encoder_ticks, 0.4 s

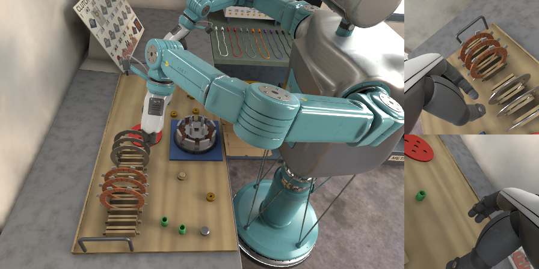R joints 97 66 -86 110 76 -57 24, 535 -271 971, 0 0 -100, 91 42 0, 79, tips 15 0 124, 24 94 125, 6 94 125. L joints 116 21 -105 79 89 -98 148, 588 162 1011, 16 -27 -95, 0 -96 28, 4, tips 15 -34 124, 15 -61 125, 6 -44 74. Torso joints 264. Base. Camera 508 676 1552, -8 -69 -72, -100 4 8
3152,2794,1064,3303,2908,1397,2316,79,15,0,124,24,94,125,6,94,125,3367,2292,857,2944,3056,934,3733,4,15,-34,124,15,-61,125,6,-44,74,264,0,0,2048

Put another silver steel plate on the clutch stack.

3152,2794,1064,3304,2908,1397,2317,79,15,0,124,24,94,126,6,94,125,3348,2155,786,2786,2973,884,3688,4,15,-34,124,15,-61,125,6,-44,74,264,0,0,2048
